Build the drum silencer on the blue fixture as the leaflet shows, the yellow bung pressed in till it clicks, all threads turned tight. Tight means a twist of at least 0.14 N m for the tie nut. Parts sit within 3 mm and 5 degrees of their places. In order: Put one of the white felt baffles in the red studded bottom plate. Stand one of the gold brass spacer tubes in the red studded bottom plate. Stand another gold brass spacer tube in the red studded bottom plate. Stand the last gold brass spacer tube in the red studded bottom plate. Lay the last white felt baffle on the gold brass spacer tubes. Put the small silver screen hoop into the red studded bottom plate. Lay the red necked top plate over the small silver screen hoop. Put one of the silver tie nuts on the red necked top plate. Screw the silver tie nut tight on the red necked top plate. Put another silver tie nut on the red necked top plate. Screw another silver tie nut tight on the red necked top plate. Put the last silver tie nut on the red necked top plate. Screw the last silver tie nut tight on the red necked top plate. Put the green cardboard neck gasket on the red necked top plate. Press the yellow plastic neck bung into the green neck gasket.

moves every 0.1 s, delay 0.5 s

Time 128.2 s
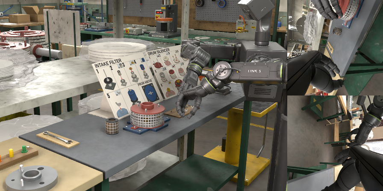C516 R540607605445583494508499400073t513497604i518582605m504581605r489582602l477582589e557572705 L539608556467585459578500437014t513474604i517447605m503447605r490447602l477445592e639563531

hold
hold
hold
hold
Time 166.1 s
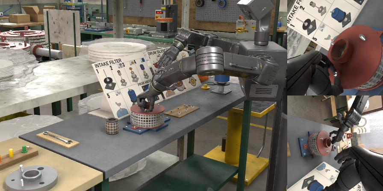C516 R526595700448584514473500404073t513497604i518582605m504581605r489582602l477582589e594572776 L501632635486598487569500428007t514474590i515446591m505463556r492465549l481466545e558560563

L502499501498435502500t500496500i500503501m500500502l500500502e484475567
L502498501498456502500t501495499i501504499m500500501e491476553
L501497500498487502500t501499500i500501500r500500501e499481525
L501497499499521501500t501497498i500504498
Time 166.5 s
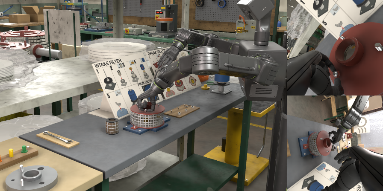C516 R526595700448584515473500404073t513497604i518582605m504581605r489582602l477582589e594572776 L502632635496598483595498469009t514476590i515446591m505463560r492467552l482467547e555561568

L501499498500547500500t501489495i501511495m500500498r500500498l500500498e511504461
L501500498500563500500t502482490i503516490m500500497l501500498e515516443
L501500498500571500500e519525436
L501500497500574500500t501484492i503515491m500500497r500500498l501500498
